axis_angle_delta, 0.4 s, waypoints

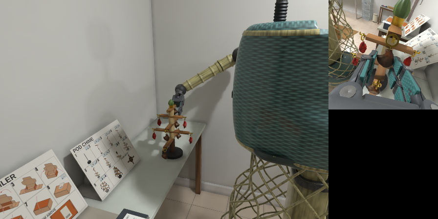R 618 -341 270, -17 88 -43, 98 18 -3, 38. Base. Camera 49 1016 803, 41 -85 -33, -91 -42 -4

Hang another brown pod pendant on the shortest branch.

position: 0.0 0.0 0.0; gripper: 5.0
base: 0.0 0.0 0.0
